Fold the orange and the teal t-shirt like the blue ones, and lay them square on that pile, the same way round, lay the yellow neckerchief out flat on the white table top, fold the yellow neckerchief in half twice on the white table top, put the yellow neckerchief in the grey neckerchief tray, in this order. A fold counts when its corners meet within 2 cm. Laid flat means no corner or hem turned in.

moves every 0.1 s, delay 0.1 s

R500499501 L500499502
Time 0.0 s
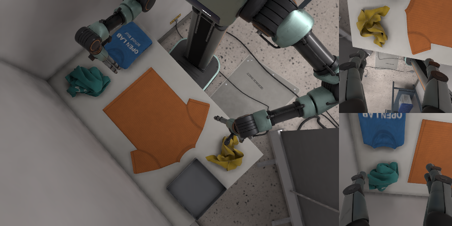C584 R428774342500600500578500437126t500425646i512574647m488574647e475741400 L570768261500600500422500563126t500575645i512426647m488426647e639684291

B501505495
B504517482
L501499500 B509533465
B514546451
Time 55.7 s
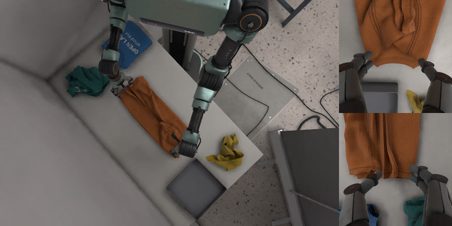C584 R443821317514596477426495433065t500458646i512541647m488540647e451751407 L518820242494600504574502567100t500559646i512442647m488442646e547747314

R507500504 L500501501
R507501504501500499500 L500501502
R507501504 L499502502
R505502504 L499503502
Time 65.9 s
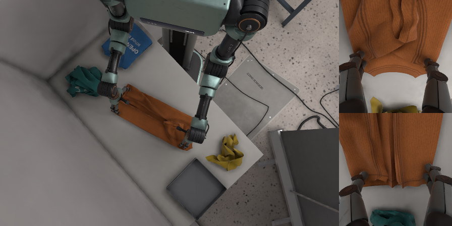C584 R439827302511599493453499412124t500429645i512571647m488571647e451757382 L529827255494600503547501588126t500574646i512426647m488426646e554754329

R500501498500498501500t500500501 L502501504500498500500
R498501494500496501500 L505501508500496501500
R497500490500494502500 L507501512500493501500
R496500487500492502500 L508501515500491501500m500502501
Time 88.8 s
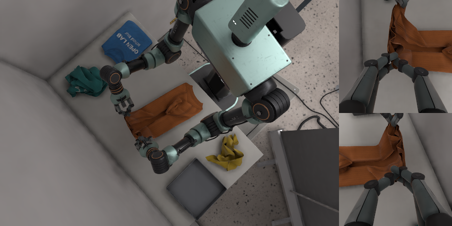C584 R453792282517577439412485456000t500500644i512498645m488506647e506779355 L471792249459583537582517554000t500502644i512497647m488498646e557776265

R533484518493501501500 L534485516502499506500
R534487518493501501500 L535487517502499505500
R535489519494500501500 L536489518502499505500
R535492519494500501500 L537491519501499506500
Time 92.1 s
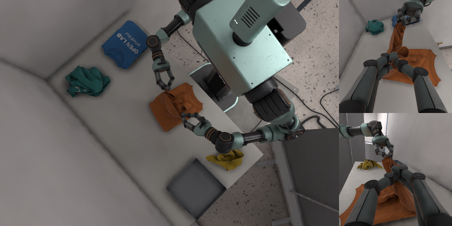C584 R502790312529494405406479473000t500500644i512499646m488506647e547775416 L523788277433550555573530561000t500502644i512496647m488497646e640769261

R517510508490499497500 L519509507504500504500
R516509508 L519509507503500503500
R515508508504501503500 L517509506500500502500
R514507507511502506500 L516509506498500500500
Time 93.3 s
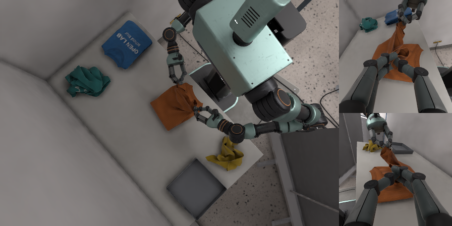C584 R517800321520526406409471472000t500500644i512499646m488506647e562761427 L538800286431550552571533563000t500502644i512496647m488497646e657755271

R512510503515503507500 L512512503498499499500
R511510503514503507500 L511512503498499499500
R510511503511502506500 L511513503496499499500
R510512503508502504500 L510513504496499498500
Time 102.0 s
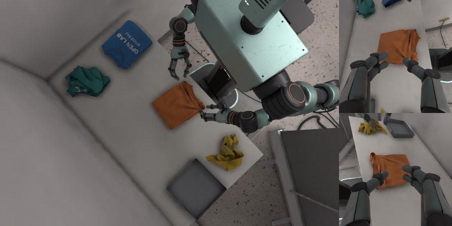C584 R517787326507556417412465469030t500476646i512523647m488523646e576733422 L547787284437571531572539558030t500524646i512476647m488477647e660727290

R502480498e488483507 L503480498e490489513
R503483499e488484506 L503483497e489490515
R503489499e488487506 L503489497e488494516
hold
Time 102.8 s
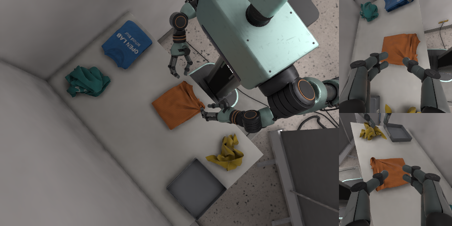C584 R517778326507556417412465469030t500476646i512523647m488523646e576722421 L547778284437571530572539558030t500524646i512476647m488477647e659717291

B499500500
B493500501
B487499502
B488499502
hold
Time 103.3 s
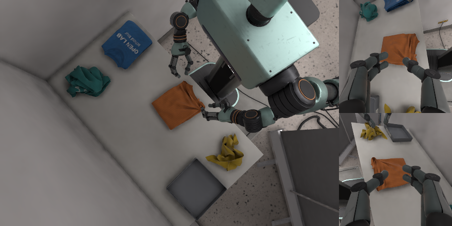C584 R519778327507556417412465469030t500476646i512523647m488523646e578722423 L549778285437572530572539558030t500524646i512476647m488477647e662717292

B498500500
B498500500
B498500501
B497500501
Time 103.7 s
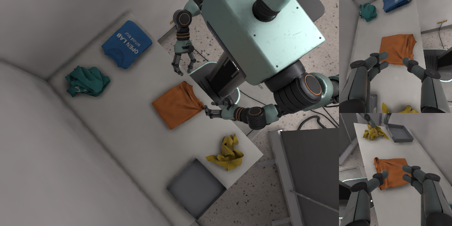C584 R521778329507556417412465469030t500476646i512523647m488523646e579722424 L551777286437571530572539558030t500524646i512476647m488477647e663717294

B495499501
B494499501
B493499501
B493500501
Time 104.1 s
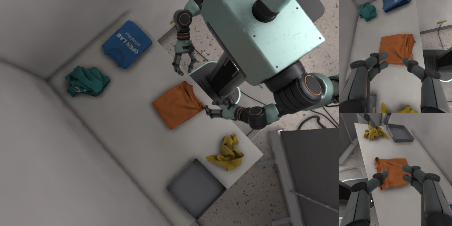C584 R522778330507556417412465469030t500476646i512523647m488523646e580722425 L553777288437571530571539558030t500524646i512476647m488477647e665717295

L502501497 B492500501
B492500502
B491499502
B490499502
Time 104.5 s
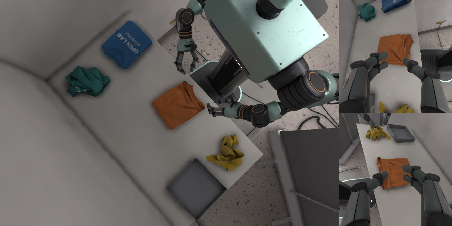C584 R525778331508556417412465468030t500476646i512523647m488523646e582722426 L555778289437571530571539558030t500524646i512476647m488477647e667717297

B489499501
B489499501
B489499502
B489499502
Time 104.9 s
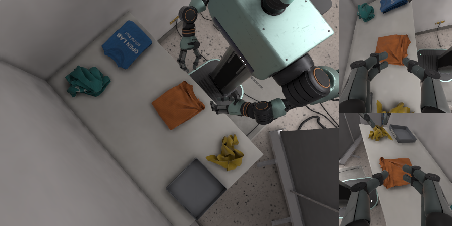C584 R528778334508556417412465468030t500476646i512523647m488523646e585722429 L559777292436571529571539559030t500524646i512476647m488477647e671717301

B489499502
B488499502
B486499502
B485499501
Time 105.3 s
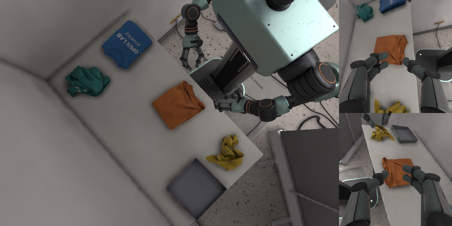C584 R531777336509556417412465467030t500476646i512523647m488523646e588722431 L562777294436571529571539559030t500524646i512476647m488477647e674717303

R504501500 B484498501
B484499500
B485499500
B488499500
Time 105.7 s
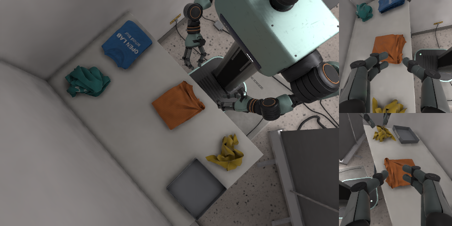C584 R535777337509556418413465467030t500476646i512523647m488523646e591721436 L566777295436571529570539560030t500524646i512476647m488477647e678716309

L503501504 B490499501
L500501504 B492498501
B494498501
L500501503 B496499503
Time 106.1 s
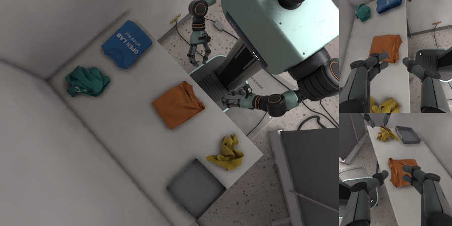C584 R540777340509556418413465466030t500476646i512523647m488523646e594720441 L571777299436571529570539560030t500524646i512476647m488477647e682716316

B499502504
B500502504
B501502503
B502501503
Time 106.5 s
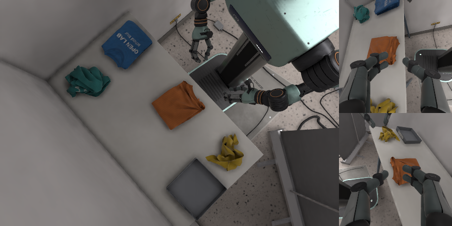C584 R542777345509555417413464467030t500476646i512523647m488523646e596721442 L573777303436571528570539560030t500524646i512476647m488477647e683717317

B502501502
hold
B500501501
hold
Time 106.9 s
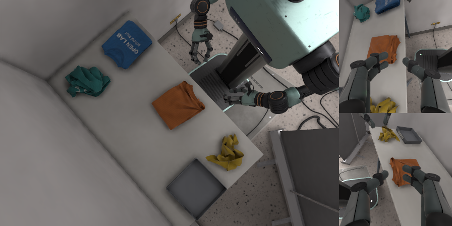C584 R542778342510556417413465466030t500476646i512523647m488523646e596722442 L573777301436571528570539560030t500524646i512476647m488477647e683718317

hold
hold
hold
hold
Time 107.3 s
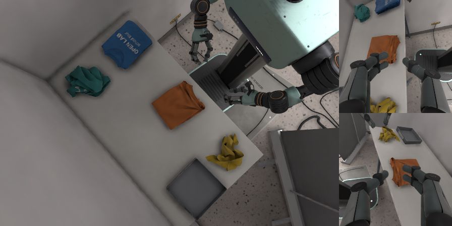C584 R542777343510556417413465466030t500476646i512523647m488523646e596721442 L573777302436571528570539560030t500524646i512476647m488477647e684717317

hold
hold
hold
hold
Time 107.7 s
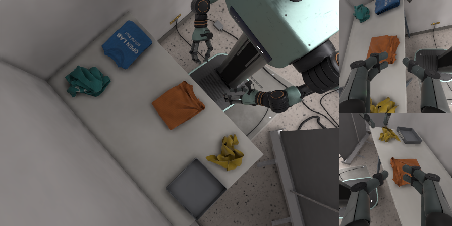C584 R542778343510556417413465466030t500476646i512523647m488523646e596722442 L573777302436571528570539560030t500524646i512476647m488477647e684717317

hold
B500500500
hold
hold
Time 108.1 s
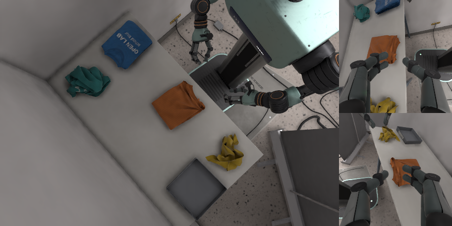C584 R542778343510556417413465466030t500476646i512523647m488523646e596722441 L573777302436571528570539560030t500524646i512476647m488477647e684717317

hold
hold
hold
hold
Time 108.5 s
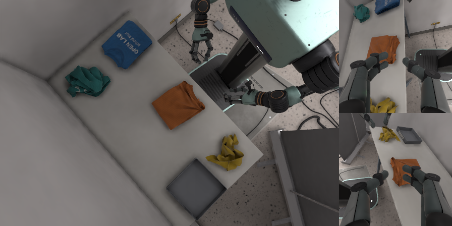C584 R542778343510556417413465466030t500476646i512523647m488523646e597722442 L573777302436571528570539560030t500524646i512476647m488477647e684717317

hold
hold
hold
hold
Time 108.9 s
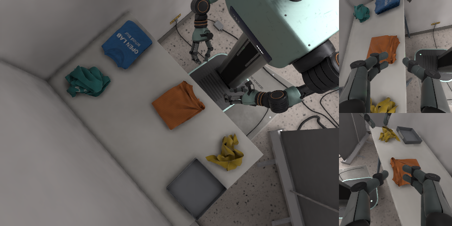C584 R542778343510556417413465466030t500476646i512523647m488523646e597722441 L573777302436571528570539560030t500524646i512476647m488477647e684717317

hold
hold
hold
hold
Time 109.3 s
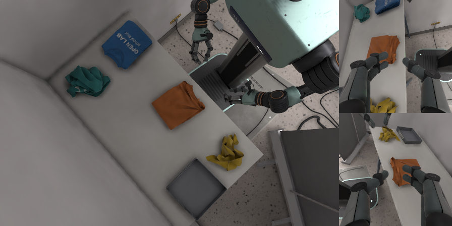C584 R542778343510556417413465466030t500476646i512523647m488523646e597722441 L573777302436571528570539560030t500524646i512476647m488477647e684717317

B497498503
B490490512
B481481521
B476476526
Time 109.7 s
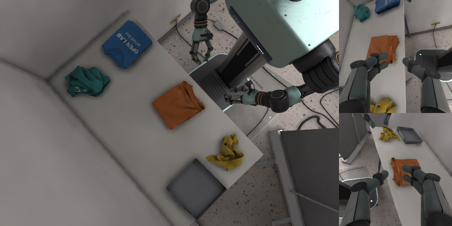C584 R543778344511556418413465465030t500476646i512523647m488523646e596722443 L574778303436571528569539561030t500524646i512476647m488477647e685717319

B477479524
L512503491
R518499484 L522504483
R519499476 L525505473
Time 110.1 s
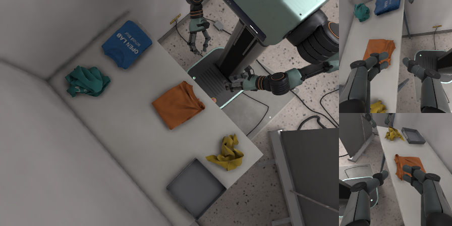C584 R541778356517555418416465459030t500476646i512523647m488523646e599721446 L574776318435572523564537567030t500524646i512476647m488477647e693714325

R511498471 L517504469494505502500
R503497476496506498500 L512501475490508502500
R499497487494507497500 L508498488489508501500
R498499496 L506499497492507500500
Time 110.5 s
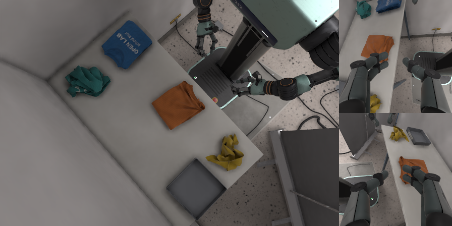C584 R549778351517558420417464457030t500476646i512523647m488523646e603723443 L582778311433570523563537569030t500524646i512476647m488477647e696714321

hold
R511499495500500501500 L514500492498502501500
L516499485497502503500
R515497488 L518499486496503503500 B500500500
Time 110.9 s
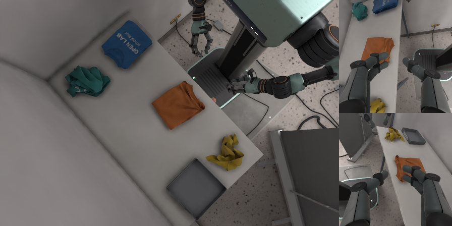C584 R543778353516556419416465459030t500476646i512523647m488523646e603721442 L577778314436573524566536565030t500524646i512476646m488477647e695711318

R511497487 L513499484494504504500 B500500506
R505497486496505499500 L506497482 B500499520
L503497481493503505500 B499499532
R504497486497505499500 L507497483 B500499531
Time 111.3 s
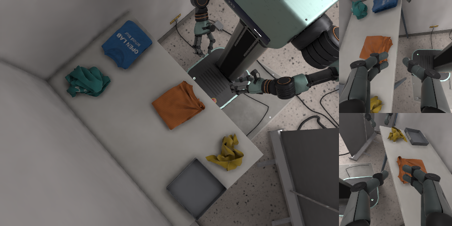C584 R546778351518556419417464457030t500476646i512523647m488523646e603720441 L581778313435572524565536567030t500524646i512476646m488477647e698710317

B501500516
R504499490 L507498488
R501501493499502499500 L504499491496503501500
R500502496500500500500 L504501496499502499500
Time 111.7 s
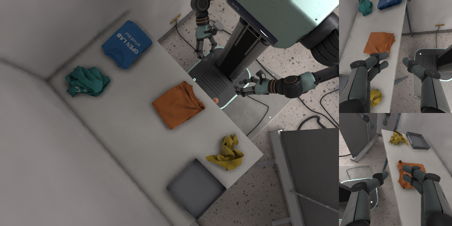C584 R549777347520555419418464455030t500476646i512523647m488523646e599721441 L586777311432571518560540569030t500524646i512476646m488477647e700711323

R502503499500498501500 L506503499501502498500
R505503499500498501500 L509504500501502498500
R507503499501498501500 L512503500501502498500
hold
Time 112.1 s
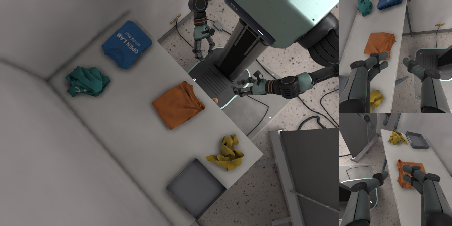C584 R546778347521555419419464454030t500476646i512523647m488523646e597722442 L583778311433572519561539569030t500524646i512476646m488477647e699713324

hold
hold
R507500494 L510500492
R505501494t500498500i500502500m500502500 L509502492t500502500i500499500m500498500
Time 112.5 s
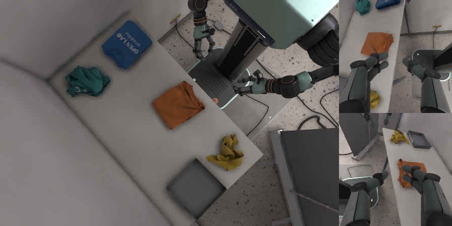C584 R547778348522556420420464452030t500476646i512523647m488523646e596722442 L584778313434572521561536570030t500524646i512476646m488477647e698712326

R502502492500501500500 L506503491498503500500
R497503489 L500504487498504499500
R491504485502500501500 L493506482498504498500i500499500
R485507481503500501500 L485509477498504497500
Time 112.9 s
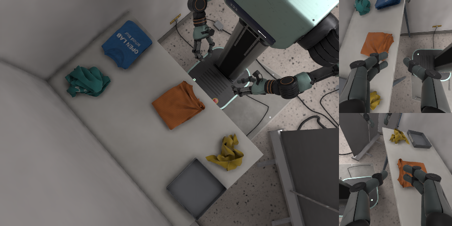C584 R546778347522557421420465452033t500474646i512525647m488525646e595723442 L583778311435573521562536570033t500526646i512476647m488475647e697715326

R478509478504500501500 L477510473499504497500
R475511476505500501500 L471511471499505497500
R474511475506499502500 L468512471499504497500
R474512475506500502500 L466513471499504497500
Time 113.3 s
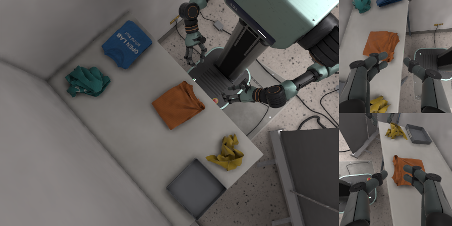C584 R536781340522562424420467450034t500474646i512525647m488525646e587735434 L571781303438575523565533568034t500526646i512475647m488475647e680733328

R474512476506500502500 L468513473500504497500
R474513476506500501500 L467514474500504497500
R474513476506500501500 L466514475500504496500
R473514476507500501500 L464515475500504496500
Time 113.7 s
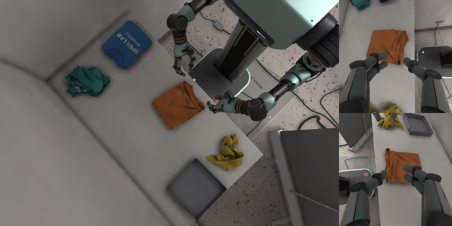C584 R522786331521568430420471447034t500474646i512525647m488525646e575745422 L555786293442577527570530564034t500526646i512475647m488475647e656747324

R473515476507500502500 L465516476500504496500
R473516475507500502500 L465517476500504496500
R474517475508500502500 L466518476500504496500
R475519475509500501500 L466519477499504496500
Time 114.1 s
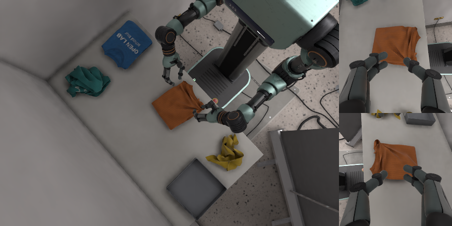C584 R509792321520575437420475445034t500474646i512525647m488525646e563751408 L539792283449580531576525560034t500526646i512475647m488475647e633753316

R475520474509500501500 L466521478499505495500
R475522473509498502500 L466523479498505494500
R475524473510496502500 L467525480497505492500
R478525475510495502500 L469526483497504492500
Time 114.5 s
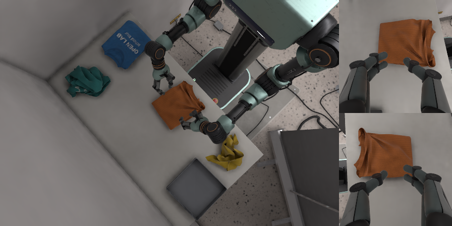C584 R497800311519583447421481442034t500474646i512525647m488525646e551752393 L524800274458584534582519554034t500526646i512475647m488475647e614751305

R481525478509496501500 L473525485497504492500
R484524480509496501500 L477524487497503493500
R487522483508496501500 L481522490496503494500
R491519486507496501500 L487519494497503495500
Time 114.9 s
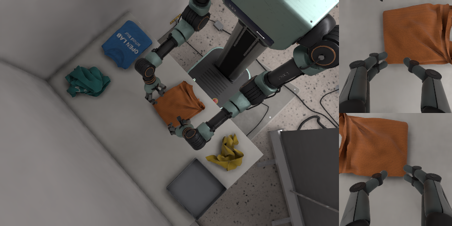C584 R488811302521589460425489435034t500474646i512525647m488525646e538749378 L511811268470589534587511548034t500526646i512475647m488475647e596743294

R495515490505497501500 L493514496498502496500
R498510493504498501500 L498508497499501497500
L502503500499500498500
hold
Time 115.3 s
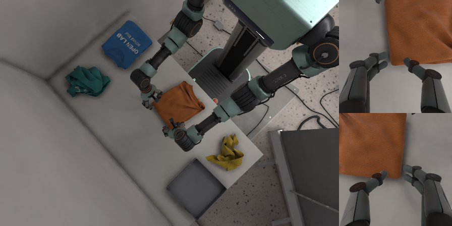C584 R483818298522592469428494431034t500474646i512525647m488525646e530744370 L506817266477592532590507544034t500526646i512475647m488475647e586735288

hold
hold
R504501500 L504499501
R503506500e480500502 L504504501e481488496
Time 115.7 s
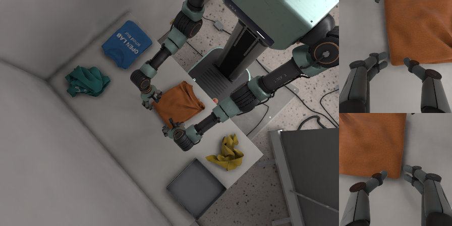C584 R484817297522593469428494431034t500474646i512525647m488525646e530744370 L506817266478592531590506544034t500526646i512475647m488475647e585734288

R503513500e480507502 L504510501e482496496
R503519500e481514502 L504517501e482503497
R503519500e481516502 L504518501e482505497
R503514500e481511503 L504513501e482501497
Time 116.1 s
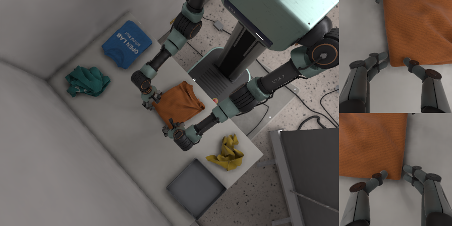C584 R484822297522593469428494431034t500474646i512525647m488525646e530748369 L506822266478592531590506544034t500526646i512475647m488475647e585738287

R503507500 Le483493497
hold
R503502500500499501500
hold
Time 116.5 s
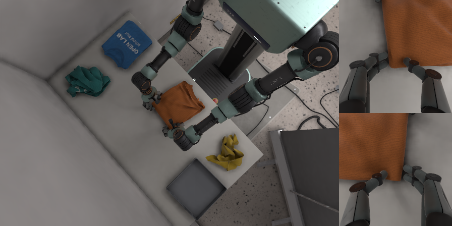C584 R484825297522593469428494431034t500474646i512525647m488525646e530753369 L506826266478592532590506544034t500526645i512475647m488475647e585742288

R503502500
hold
Lt500501500
hold
L503500501
R504503500
